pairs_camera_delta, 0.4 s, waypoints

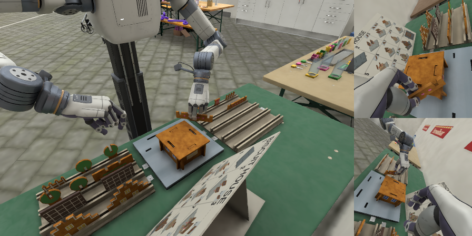R -187 26 528, 24 71 67, 90 -42 11, 31, tips 15 24 124, 23 70 126, 6 70 125, -10 40 67, -22 39 60. L 71 -10 773, 3 77 63, 24 -62 75, 2, tips 15 -37 124, 24 -53 126, 7 -54 125, -10 -43 56, -22 -42 51. Base. Camera 618, -4 -78 -63

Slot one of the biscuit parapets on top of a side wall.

R: position x=+0 y=+0 z=+0 rotation rx=+0.0 ry=+0.0 rz=+0.0 grip=+1 thumb thumb_x=+0 thumb_y=-1 thumb_z=+0 index index_x=+0 index_y=+0 index_z=+0 middle middle_x=+0 middle_y=+0 middle_z=+0 ring ring_x=+0 ring_y=+0 ring_z=+0 little little_x=+0 little_y=+0 little_z=+0 | L: position x=-66 y=+42 z=-67 rotation rx=+0.6 ry=+20.7 rz=+17.1 grip=-2 thumb thumb_x=+1 thumb_y=-15 thumb_z=-6 index index_x=-2 index_y=+8 index_z=-4 middle middle_x=-1 middle_y=+7 middle_z=-4 ring ring_x=+0 ring_y=+0 ring_z=+0 little little_x=+0 little_y=+0 little_z=+0 | base forward=+0 left=+0 turn_left=+0.0
